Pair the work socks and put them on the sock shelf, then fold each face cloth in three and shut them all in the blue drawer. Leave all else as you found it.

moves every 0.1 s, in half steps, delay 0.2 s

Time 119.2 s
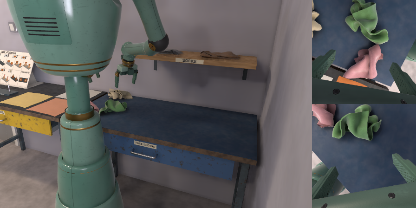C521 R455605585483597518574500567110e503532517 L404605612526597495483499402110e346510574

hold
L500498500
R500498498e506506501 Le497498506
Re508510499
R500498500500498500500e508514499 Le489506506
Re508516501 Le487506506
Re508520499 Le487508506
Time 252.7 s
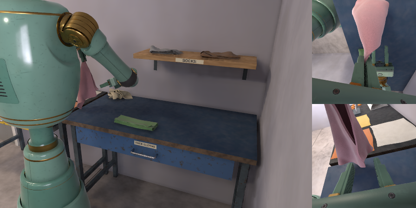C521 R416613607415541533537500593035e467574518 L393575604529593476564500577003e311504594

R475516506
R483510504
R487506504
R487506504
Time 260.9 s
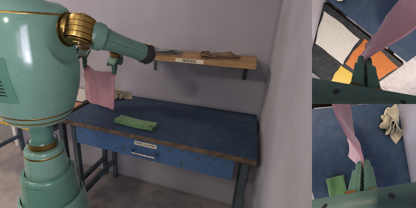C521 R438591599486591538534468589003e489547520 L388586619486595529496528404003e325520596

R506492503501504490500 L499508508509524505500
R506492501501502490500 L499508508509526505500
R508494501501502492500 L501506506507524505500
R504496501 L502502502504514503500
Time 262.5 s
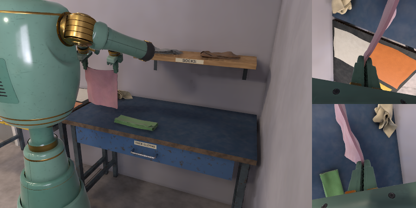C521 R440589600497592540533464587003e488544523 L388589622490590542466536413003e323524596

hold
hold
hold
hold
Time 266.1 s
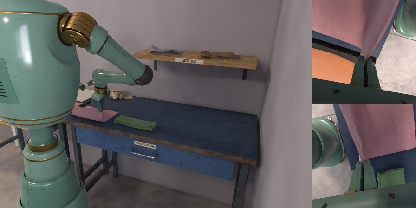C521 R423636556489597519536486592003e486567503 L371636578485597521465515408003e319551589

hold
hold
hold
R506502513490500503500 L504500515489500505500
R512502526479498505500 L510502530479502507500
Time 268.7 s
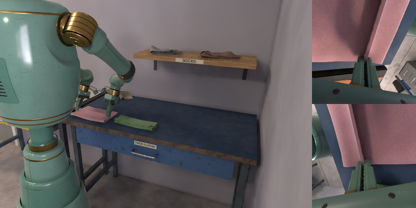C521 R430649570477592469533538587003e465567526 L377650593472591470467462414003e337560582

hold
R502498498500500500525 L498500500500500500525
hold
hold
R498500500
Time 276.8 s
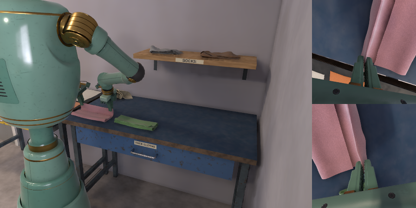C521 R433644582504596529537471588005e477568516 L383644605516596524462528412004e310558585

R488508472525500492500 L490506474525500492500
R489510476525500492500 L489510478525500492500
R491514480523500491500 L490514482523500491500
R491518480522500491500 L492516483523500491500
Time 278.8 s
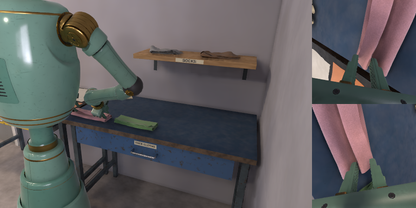C521 R428648571516577562531436571024e475579500 L378647595528577557469563429023e300570574

R490462472e512496490 L488464468
R490466474 L490466470498500500500
R492472483489498505500 L495472481488500502500
R495476489476496511500 L497478492475498504500
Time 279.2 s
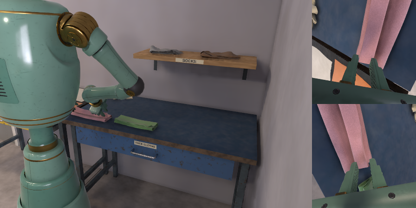C521 R426643567516577562531436571024e477578498 L376642590528577557469563429023e297570574

R497478493472496514500 L499478494469498506500
R497478493472496514500 L499476494469498506500e500462528
R499476494470494514500 L499476492469500506500
R499476494470494514500 L499478492467500507500
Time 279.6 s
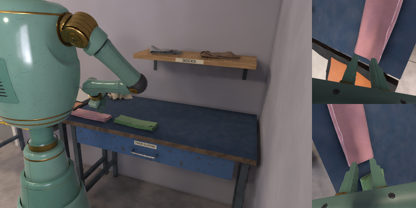C521 R425637564509585551533449579024e481575499 L375636587526586544468551420023e295565576

R495476493470494514500 L499478494467498507500
R495476493474496512500 L499478494469498506500
R497484495483498508500 L499486496481500503500
hold
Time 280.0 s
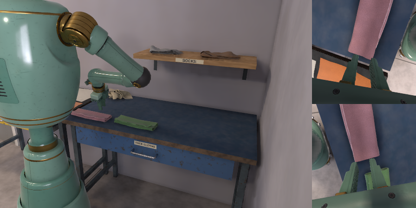C521 R424632562498595531534471590024e484569504 L375631585521595522466529410023e295557582

hold
hold
hold
R512492514502498512505 L511492524510500497505
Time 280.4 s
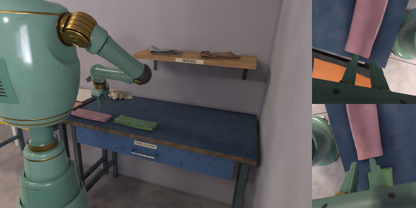C521 R424630562495597524534479592024e485567506 L375630585520597514466521408023e295555583

R524484528503496525500 L520484545523502493500
R530478531502494529500 L523482552527502494500
R528476532504494531497 L523484552527502494497
R526476532504496531500 L523484552527502494500
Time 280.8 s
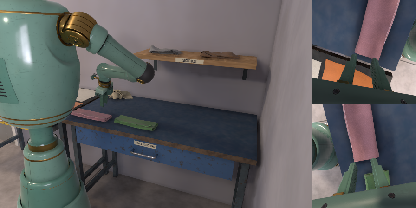C521 R426628565486596524534482592029e488565504 L377628590522595522466529411028e296555583

R528478532504496529500 L523484552527504494500
R528478532504496529500 L523482554527504492500
R528476530504496529513 L521482553525502492500
R524480532504498527500 L522490556525502492500
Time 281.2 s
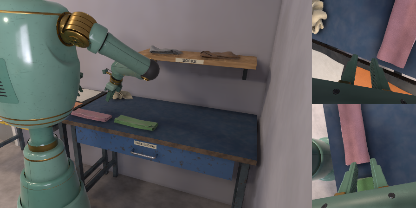C521 R433622573461588525534488593026e493560500 L383624603528586543466550421025e298556584

R519486533506502525500 L528500559526502490500e518508501
R516488533506504525500 L530504559526502490505
R516488531504504525500 L530504559526502490500
R516488531504504525500 L528504557524504489500
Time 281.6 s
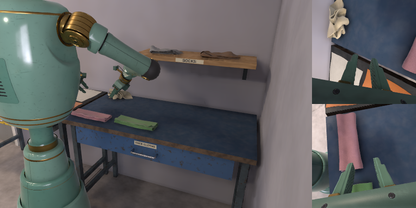C521 R438618580444578528536492593039e494560499 L389622616534574558469567432027e301558584

R516488531504504525500 L528504557524504489500
R516488531505506523500 L528504559526502490500
R516488531507506523500 L530504559526502490500
R516488529506504525500 L530502559524502489503e539514496
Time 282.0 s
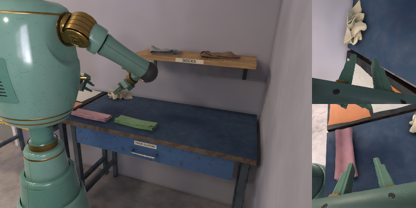C521 R442616587431565533540496592039e492563500 L395623629540560569473580447030e307561583

R514488528505504523500 L529502555523502491500e541512496
R510492518502502512500 L517500533515502494495
R503498507501500504500 L505500509
R498498500
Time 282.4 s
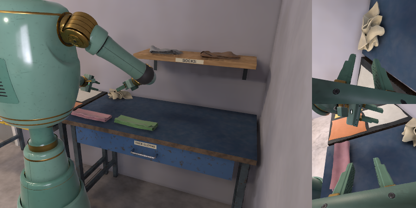C521 R445613594422551537543500590039e487566503 L402624642545544578478590462033e315565582

hold
hold
hold
hold
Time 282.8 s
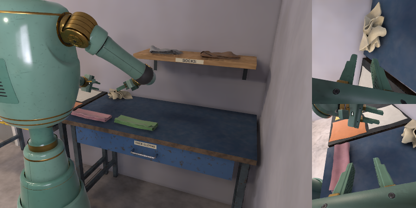C521 R445613594422550537543500590039e487567504 L402624642546543578479590463028e316565581

R500498500
Re510500499 L500498500e495506503
Re512504498 Le491510507
Re513512496 L500498500e491512509
R500496500e513514496 Le490512511
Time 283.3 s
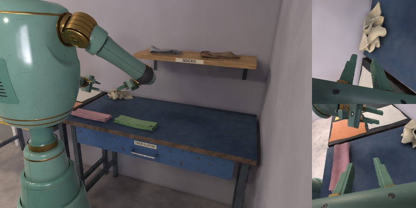C521 R445613594422550537543500590039e488567504 L402624642545543578478590463028e316566582

Re515516496 L500498498e488516510
Re517518496 Le486518512
R500498498e517520494 L500496500e486520514
Re519522497 Le486522514
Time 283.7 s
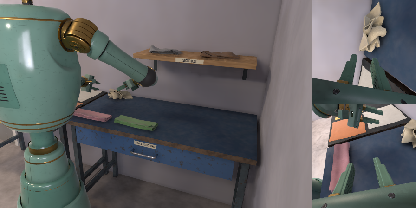C521 R445613594422550537543500590039e490570503 L402624642545543578478590463028e314569584

R500496500500500500500e519522497 Le488524514
Re518524499 Le488526514
Re518524499 Le488526514
Re518524499 Le490526515
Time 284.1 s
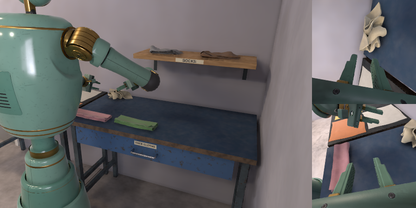C521 R445613594422550537543500590039e495574502 L402623642545543578478590463028e311574587

Re518522501 Le490526515
Re518522501 Le492526515
Re516524500 Le492528515
Re516526502 Le492528515
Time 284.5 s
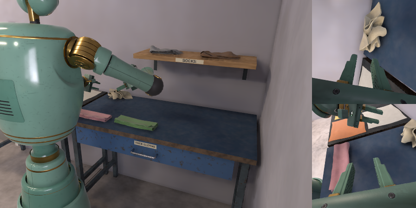C521 R445613594422550537543500590039e499579502 L402623642546543578478590463028e308580590

Re516524502 Le494528515
Re516524502 L500500500e494528515
R500500498e516524502 Le494528515
Re516524504 Le496528516
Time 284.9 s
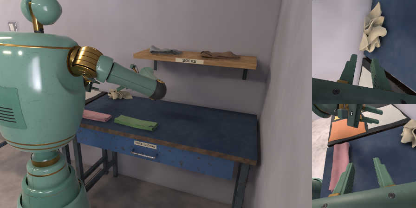C521 R445613594422550537543500590039e502585503 L402623642546543578478590463028e306586594

R498500500e514522504 Le496526516
Re511518506 L500500500e498522512
Re508514503 Le499518508
R500500498e506512503 Le499514506
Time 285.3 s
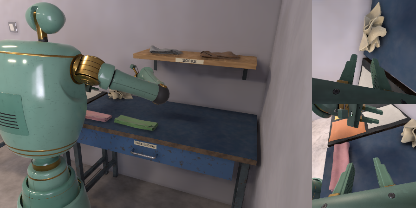C521 R445613594422550537543500590039e506590503 L402624642546543578478590463028e305592597

Re504508503
L500502500
hold
hold
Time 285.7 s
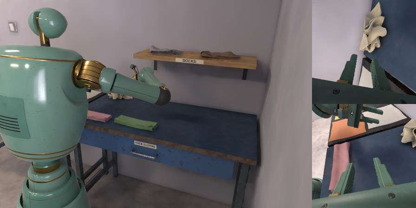C521 R445613594422550537543500590039e507592504 L402624642545543578478590463028e305595599

hold
hold
hold
L509518522500502500500
L520536545502506498500
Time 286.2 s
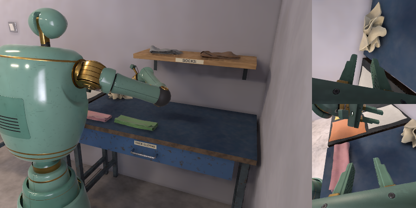C521 R445613594422550537543500590039e507592504 L402624642545543578478590463028e305595599

L525542554502506498500
L525544552502506500500
L525542550502506500500
L521540548502506498500
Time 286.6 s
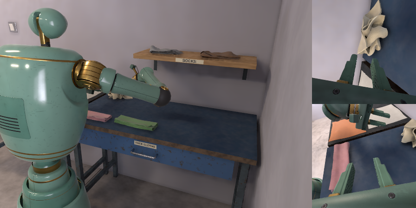C521 R445613594422550537543500590039e507592504 L406630650548542577478591464028e308596599

L519528537
L517514525500502500500
L515506520e521494509
L511506520e519494507
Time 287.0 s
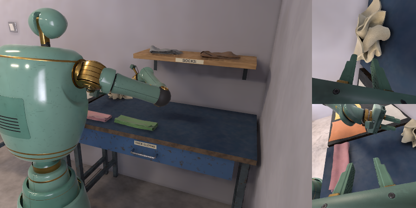C521 R445613594422550537543500590039e507592504 L411639660551541576477591466028e315598599

L512504518
L510498514
L509498509
L508498513
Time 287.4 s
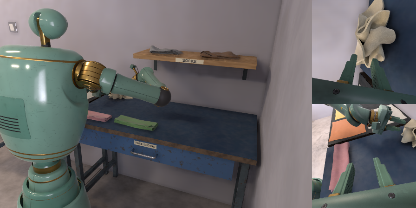C521 R445613594422550537543500590039e507592504 L414640665551541576477591466028e320597600

L506500513
L508498511
L508498511
L508500511
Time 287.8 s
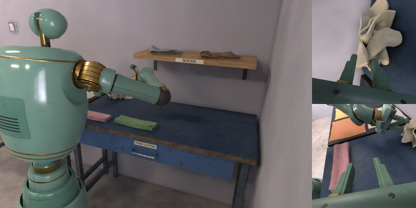C521 R445613594422550537543500590039e507592504 L416640668551541575477591466028e323597601

hold
hold
hold
L502500502
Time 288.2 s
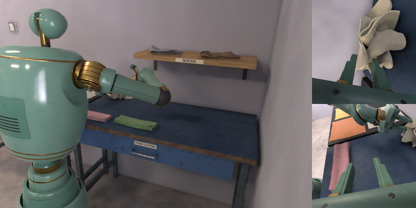C521 R445613594422550537543500590039e507592504 L418640670551541576477591466028e326596601

L503500507500500500495
L501500504
L498500500500500500495
hold
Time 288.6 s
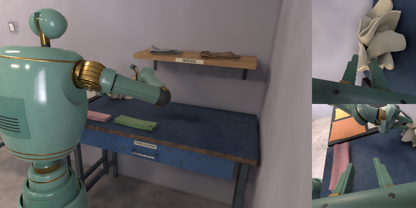C521 R445613594422550537543500590039e507592504 L418640671551541575477591466023e327596601

L500498500500500500495
L500498500
L500498500500500500497
L498500500500500500496
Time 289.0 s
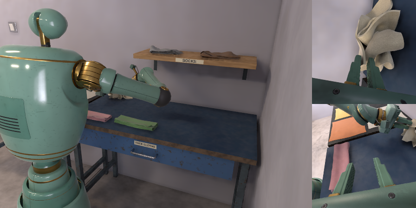C521 R445613594422550537543500590039e507592504 L418640671551541575477591466013e327596601

L498500498500500500497
hold
L500498500500500500497
L500498500
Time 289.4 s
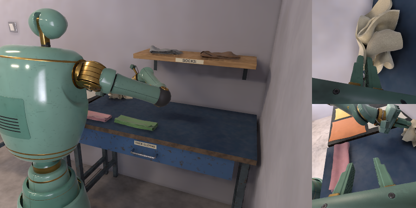C521 R445613594422550537543500590039e507592504 L418640671551541575477591466005e327596601

hold
hold
hold
L500498500500500500505
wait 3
L497490493
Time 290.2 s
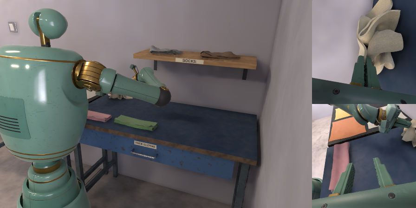C521 R445613594422550537543500590039e507592504 L418640671551541575477591466003e327596601

L496478487
L494474487
L494474487
L495474481493496503500
